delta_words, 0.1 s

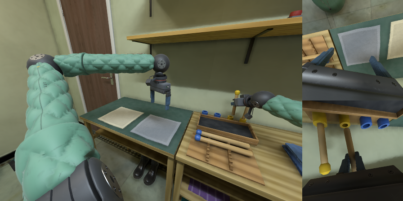R 561 294 680, 10 47 87, -99 5 9, 17. L 44 238 553, 0 100 0, -60 0 80, 110. Base. Camera 452, 0 37 93, 100 0 0

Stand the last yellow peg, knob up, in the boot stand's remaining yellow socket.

R right 10 down 12 away 17 tipaway 4 cw 2 tipleft 2 close 17 L right 0 tipaway 0 B500500500
